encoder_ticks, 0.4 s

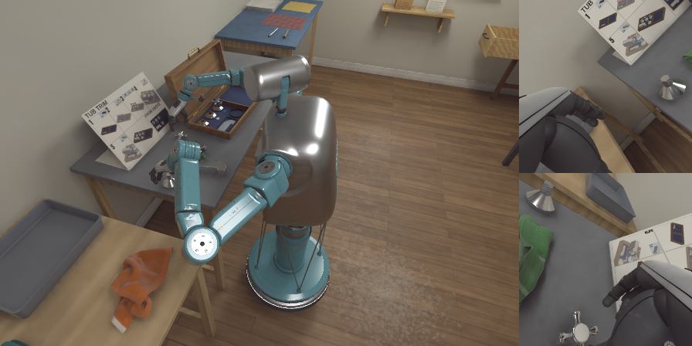R joints 94 47 -83 76 102 -57 -29, 625 -243 904, 0 0 -100, 61 79 0, 37, tips 15 11 124, 15 82 125, 7 43 74. L joints 82 64 -45 136 74 -93 51, 442 239 1023, 0 0 -100, -98 21 0, 96, tips 15 12 123, 21 -106 124, 4 -106 125. Torso joints 226. Base. Camera -1 936 1824, 13 -71 -69, -98 -20 1
3123,2587,1099,2913,3213,1401,1716,37,15,11,124,15,82,125,7,43,74,2985,2780,1535,3594,2885,986,2631,96,15,12,123,21,-106,124,4,-106,125,226,0,0,2048

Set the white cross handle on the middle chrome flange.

3075,2582,1090,2912,3176,1458,1736,37,15,11,124,15,82,125,7,43,74,2985,2780,1535,3594,2885,986,2631,96,15,12,123,21,-106,124,4,-106,125,226,0,0,2048
